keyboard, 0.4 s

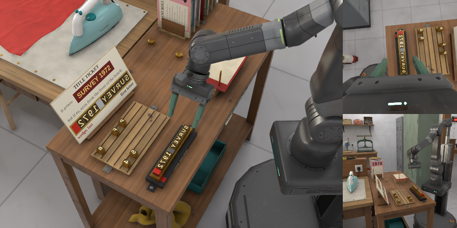R 27 966 708, -25 86 -44, -87 0 50, 70. Base. Camera 1124, -1 80 60, 100 1 0

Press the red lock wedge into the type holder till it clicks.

> d3 r2 w4
